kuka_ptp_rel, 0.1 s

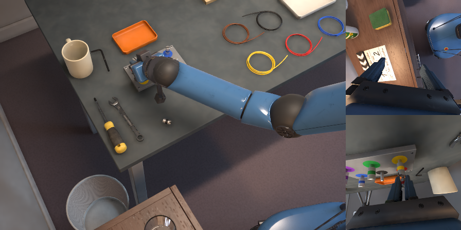R joints 69 27 60 -29 -46 40, 246 -857 53, -8 -74 -67, 99 -11 0, 13. L joints -37 16 107 3 -110 93, 451 -77 150, 14 -17 -97, -80 56 -22, 94. Torso joints 760. Camera 624 -273 989, -32 -35 -88, -76 65 2

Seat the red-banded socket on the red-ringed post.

R: PTP_REL {A1 0.01, A2 0.12, A3 -0.58, A4 -0.21, A5 0.40, A6 0.30}
R: GRIP(0.1)
